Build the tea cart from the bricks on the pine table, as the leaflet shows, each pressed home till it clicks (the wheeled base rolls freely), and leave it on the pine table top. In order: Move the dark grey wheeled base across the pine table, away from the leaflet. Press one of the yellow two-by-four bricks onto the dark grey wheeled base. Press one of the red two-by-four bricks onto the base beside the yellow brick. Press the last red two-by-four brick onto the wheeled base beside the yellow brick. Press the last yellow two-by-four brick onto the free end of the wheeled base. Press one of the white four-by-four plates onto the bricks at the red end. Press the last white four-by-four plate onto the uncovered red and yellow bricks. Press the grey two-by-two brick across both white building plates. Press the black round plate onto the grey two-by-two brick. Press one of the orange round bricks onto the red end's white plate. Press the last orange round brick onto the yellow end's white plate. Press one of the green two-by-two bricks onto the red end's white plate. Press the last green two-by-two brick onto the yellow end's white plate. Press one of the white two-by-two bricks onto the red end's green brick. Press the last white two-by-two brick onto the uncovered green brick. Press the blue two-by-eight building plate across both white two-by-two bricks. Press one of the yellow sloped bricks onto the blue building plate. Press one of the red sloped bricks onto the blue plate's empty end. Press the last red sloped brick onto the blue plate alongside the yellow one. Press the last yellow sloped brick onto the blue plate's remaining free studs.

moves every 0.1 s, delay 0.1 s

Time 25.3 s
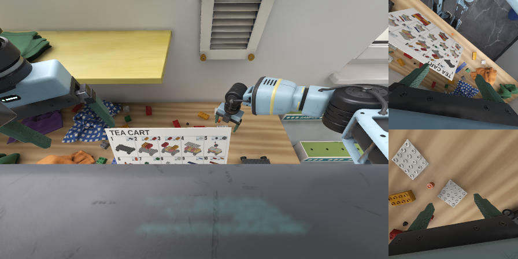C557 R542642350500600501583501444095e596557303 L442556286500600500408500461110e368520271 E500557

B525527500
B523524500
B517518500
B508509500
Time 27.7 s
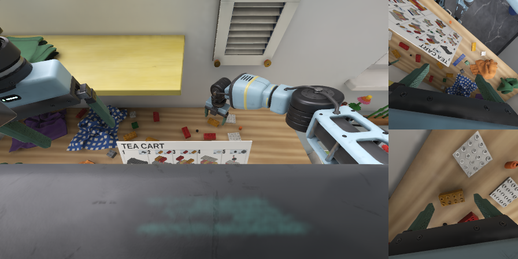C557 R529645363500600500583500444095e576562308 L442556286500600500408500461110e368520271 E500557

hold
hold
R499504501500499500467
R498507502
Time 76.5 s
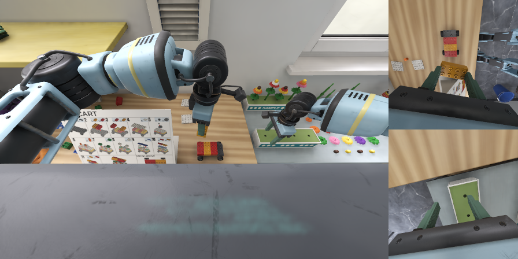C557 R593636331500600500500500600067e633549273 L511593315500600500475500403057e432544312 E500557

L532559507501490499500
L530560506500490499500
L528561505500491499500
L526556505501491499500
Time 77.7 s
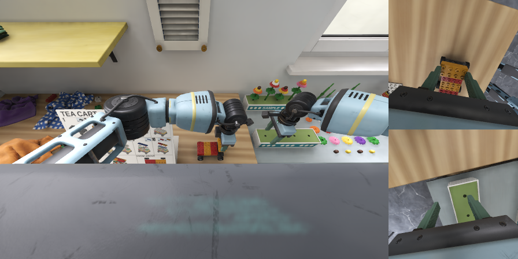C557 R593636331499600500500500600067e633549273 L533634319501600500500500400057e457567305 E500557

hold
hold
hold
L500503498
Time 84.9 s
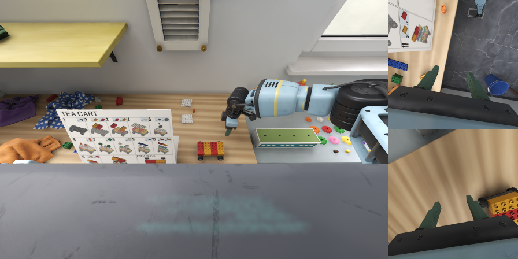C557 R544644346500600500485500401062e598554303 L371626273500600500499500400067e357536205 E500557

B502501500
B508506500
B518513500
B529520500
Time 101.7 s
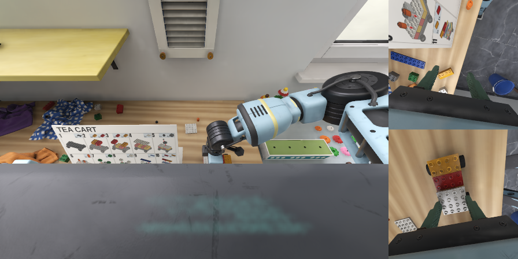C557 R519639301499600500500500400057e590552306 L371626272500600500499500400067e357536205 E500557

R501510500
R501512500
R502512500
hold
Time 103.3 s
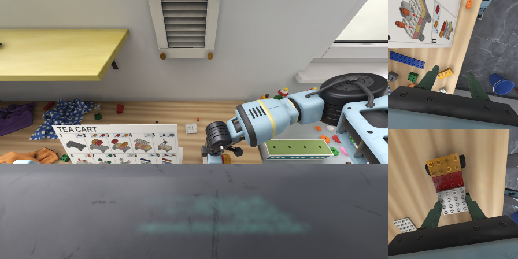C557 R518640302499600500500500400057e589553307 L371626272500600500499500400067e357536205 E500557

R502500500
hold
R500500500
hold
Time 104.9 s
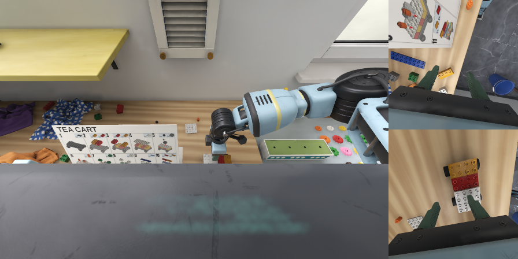C557 R524636314499600499501499400066e593549306 L371626273500600500499500400067e357536205 E500557

R508507560
R487509555500498500500
R464509546501498499500
R448508535501498499500
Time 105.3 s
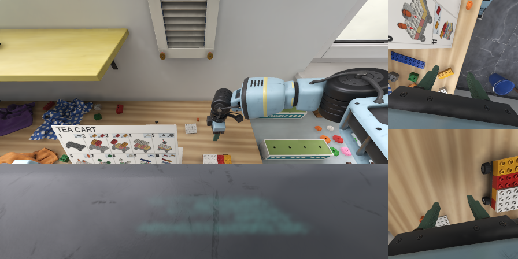C557 R524638338499600499503499400066e589550307 L371626272500600500499500400067e357536204 E500557

R440509526501497500500
R441512522
R454515518501498500500
R473516512
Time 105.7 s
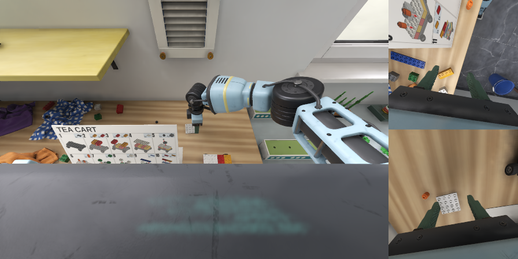C557 R501642350500600499506499400066e563558310 L371626272500600500499500400067e357536204 E500557

R488513507501499500500
hold
hold
hold
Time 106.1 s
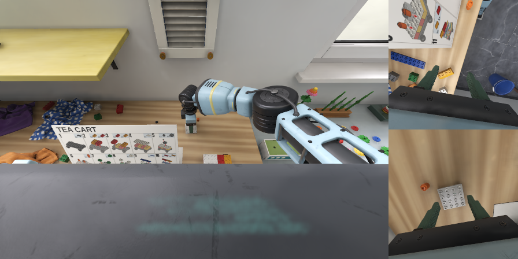C557 R496646353500600500507500400066e551563308 L371626272500600500499500400067e357536204 E500557

hold
hold
hold
R499507501500500500496
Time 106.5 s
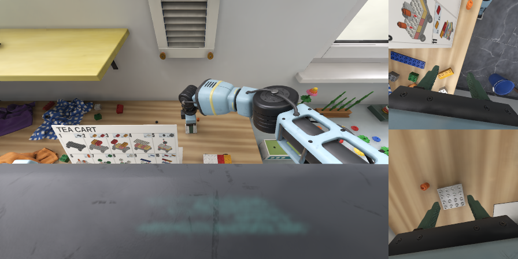C557 R496647353500600500507500400066e552563308 L371626272500600500499500400067e357536204 E500557

R499514503
R500513502
R500506501
R500505500
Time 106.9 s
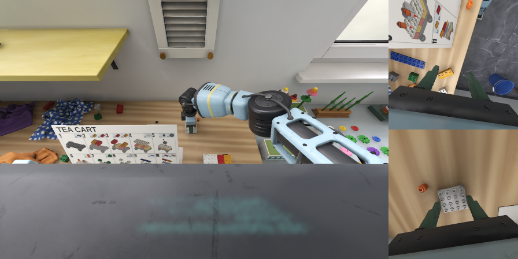C557 R496651354500600500507500400062e549565306 L371626272500600500499500400067e357536204 E500557

R500507499
hold
hold
R500502500500500500480
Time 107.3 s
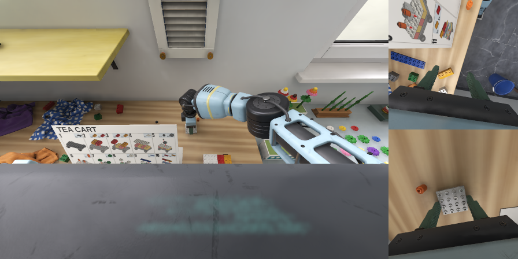C557 R496652354500600500507500400062e548567306 L371626272500600500499500400067e357536205 E500557

hold
hold
hold
R501501500
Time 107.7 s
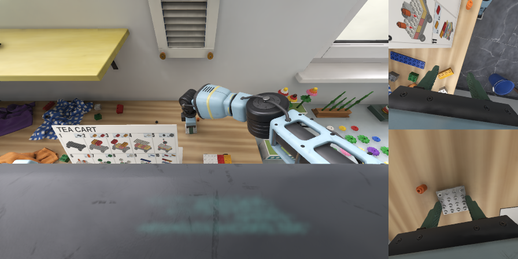C557 R496652354500600500507500400057e548567306 L371626272500600500499500400067e357536205 E500557

R503494498
R509487495
R521482488
R533482480499501500500
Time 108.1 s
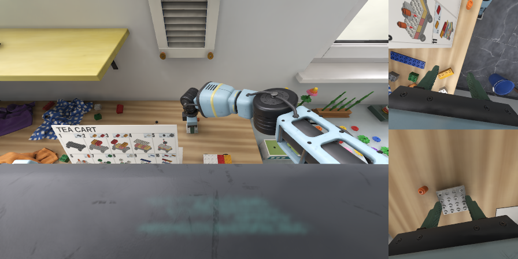C557 R498649352500600500507500400057e553564307 L371626272500600500499500400067e357536204 E500557

R542482474499502500500e556475505
R548483469499502500500
R546483462499502500500
R541484455
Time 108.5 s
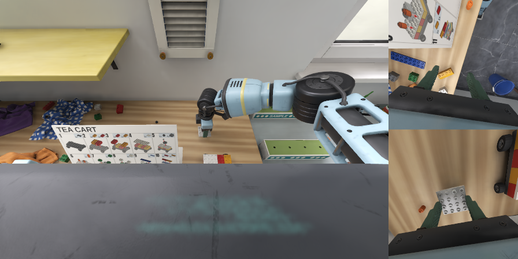C557 R516641340500600501505501400057e576554309 L371626272500600500499500400067e357536204 E500557

R532484449499502500500
R525484444
R520486443499502499500
R518490443499502499500e524492489
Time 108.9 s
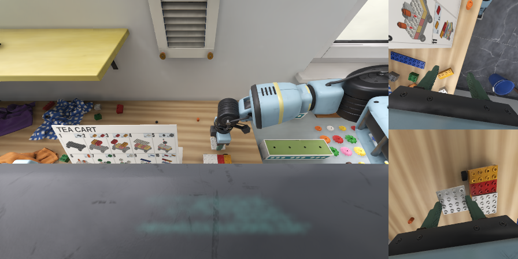C557 R529634318499600500503500400057e596547304 L371626272500600500499500400067e357536205 E500557

R515498454499502500500e517497491
R511507471499502500500
R506510486
hold
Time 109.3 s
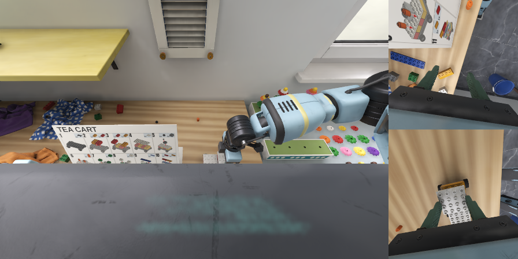C557 R535635302500600500500500400057e604546301 L371626273500600500499500400067e357536205 E500557

hold
hold
hold
hold
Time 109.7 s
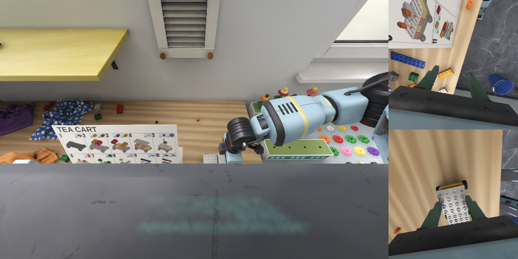C557 R535635301500600499500499400057e604547300 L371626273500600500499500400067e357536205 E500557

hold
hold
hold
R500504500
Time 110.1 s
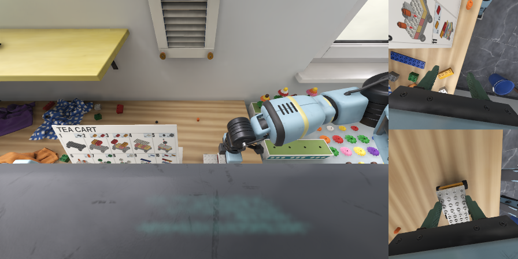C557 R535635301500600499500499400057e604547300 L371626272500600500499500400067e357536205 E500557

R500508500
R499508499
R499506500
R499505500
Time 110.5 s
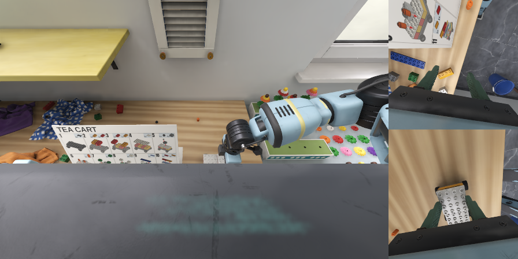C557 R534638301500600499500499400057e604549300 L371626272500600500499500400067e357536205 E500557

R500505500
R500505500
R501508500
R501511500
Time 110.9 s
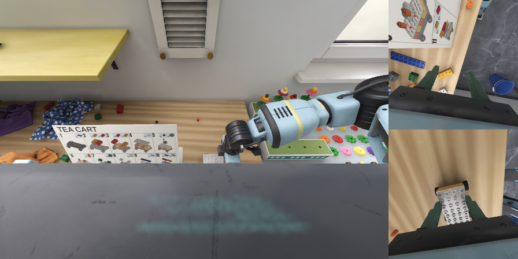C557 R534639302500600500500500400057e603550301 L371626273500600500499500400067e357537205 E500557

R501513500
R502513500
hold
hold
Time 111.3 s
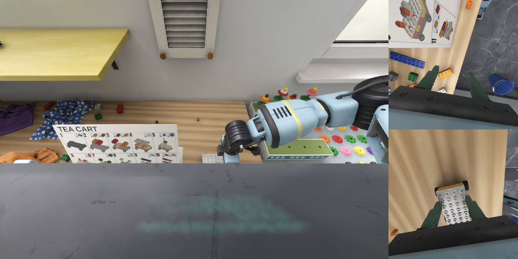C557 R534639302499600500500500400057e603550301 L371627273500600500499500400067e357537205 E500557

hold
R503516500499500499500
R503519500
R504520500
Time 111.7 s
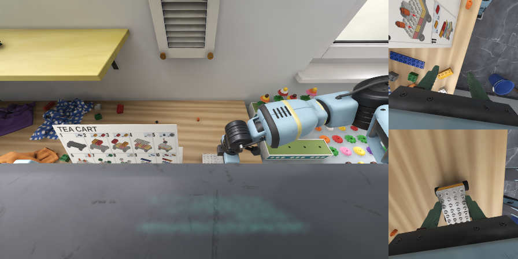C557 R534639302500600500500500400057e603550301 L371626273500600500499500400067e357537205 E500557

R504519500
R504512500
R504507500
R503504500
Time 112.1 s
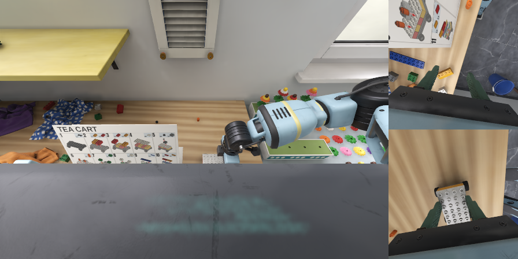C557 R534640302500600500500500400057e603551301 L371626272500600500499500400067e357536205 E500557

R502501500
hold
R500501500500500500500
hold
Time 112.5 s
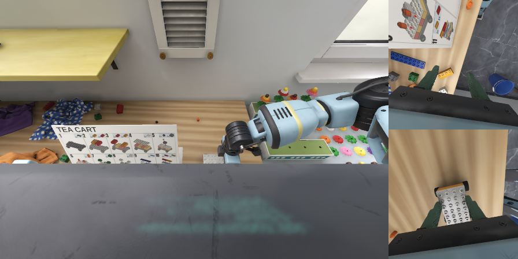C557 R534640301500600499500499400057e604550300 L371626272500600500499500400067e357536204 E500557

hold
hold
hold
R500501500500500500510 L500501500500500500463
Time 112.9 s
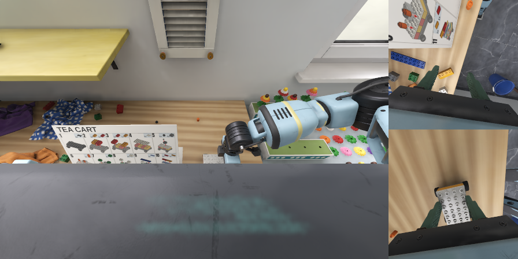C557 R534640301500600500500500400057e603551301 L371626273500600500499500400067e357536205 E500557

R500501500500500500509
hold
L500500500
hold
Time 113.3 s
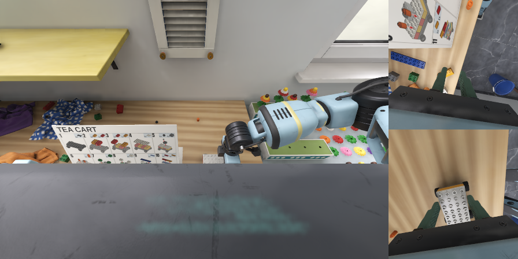C557 R534640301500600500500500400066e603551300 L371626273500600500499500400030e357536205 E500557

hold
R502496501 L498496501500497500500
R506488504 L495490504500490500500
R516477512e515479493 L483489513500483500500
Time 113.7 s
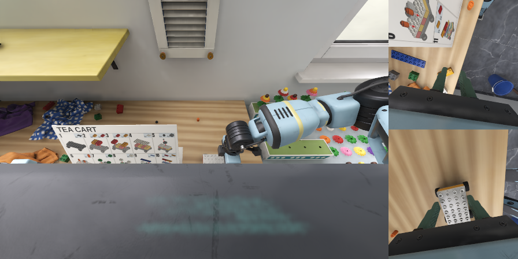C557 R535639302500600500500500400066e604550300 L370625273500600500503500400030e357536204 E500557

R528467521 L466497525500479500500
R537460528 L454505536500476500500
R541458531 L452511542500475500500
R543458532 L458514548500475500500
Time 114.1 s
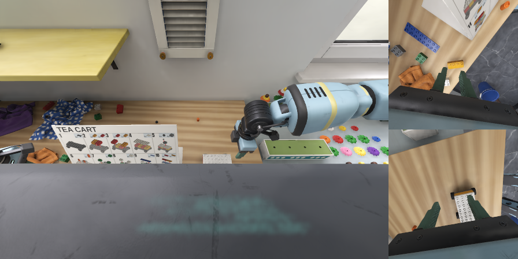C557 R545626309500600500500500400066e614540294 L358624282500600500530500405030e355538211 E500557

R544458532 L466516554500475500500
R543460532 L476516560500475501500
R541460531e514485481 L484516563500475501500
R535466526e509486486 L488521560500476501500
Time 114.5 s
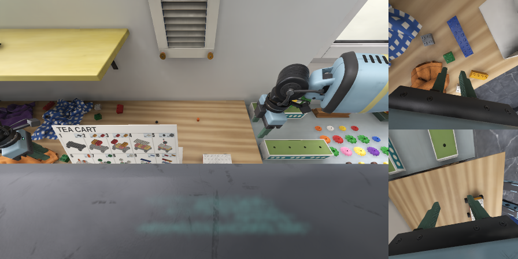C557 R566605325499600500500500400066e626531282 L343631309501600500567499425030e354544235 E500557

R524477518 L488528551500477501500e518519562
R513488510 L489532539501478501500e521519554
R506495504 L492527526501481501500e518518537
L494520512500486501500e513514521
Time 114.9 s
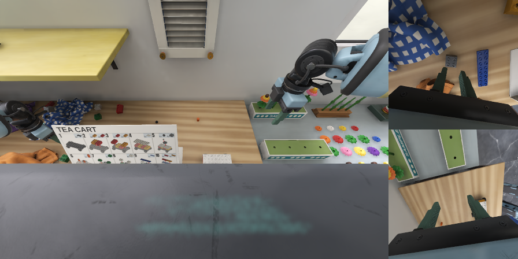C557 R575596331500600500500500400066e629528278 L338642329501600500588499452030e361552261 E500557

R500502499 L497512503500493501500
hold
hold
hold
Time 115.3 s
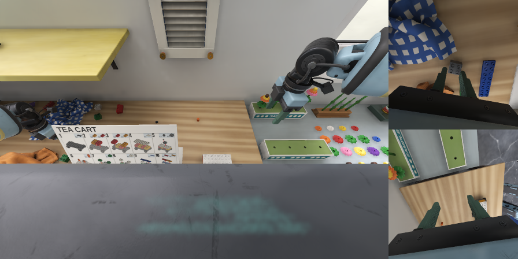C557 R575596331500600500500500400066e629527278 L337646330500600500592500460030e364556267 E500557

hold
hold
hold
L503503501
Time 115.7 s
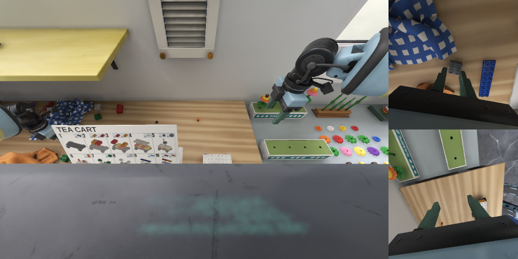C557 R575596331500600500500500400066e629527278 L337646330500600500592500460030e364556267 E500557

L505507502
L504507501
L501505500
L500505500
